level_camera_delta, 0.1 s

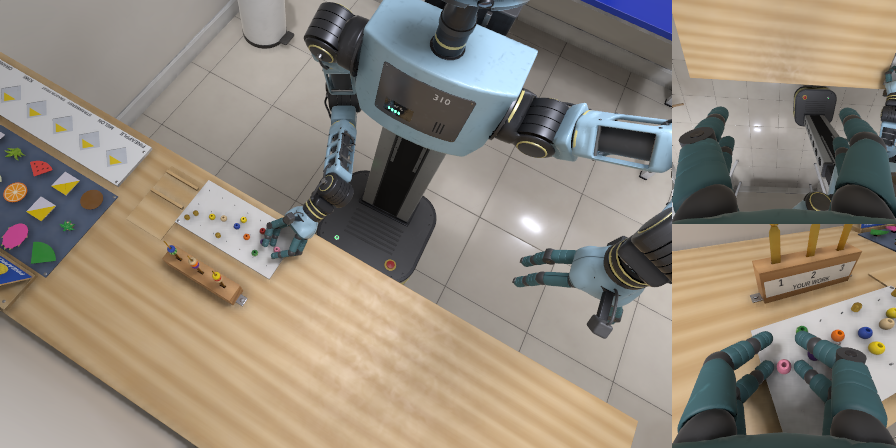R -93 1050 351, -67 54 -50, -60 0 80, 22, tips 19 -19 131, 19 19 131, -19 19 131, -19 -19 131. L 388 623 148, 0 100 0, -89 0 46, 112, tips 19 66 131, 19 -66 131, -19 -66 131, -19 66 131. Base. Camera 1078, 6 93 37, 100 -6 0

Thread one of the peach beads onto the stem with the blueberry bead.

R499501500500500500499i500500500r500500500 L500500500 B500500500
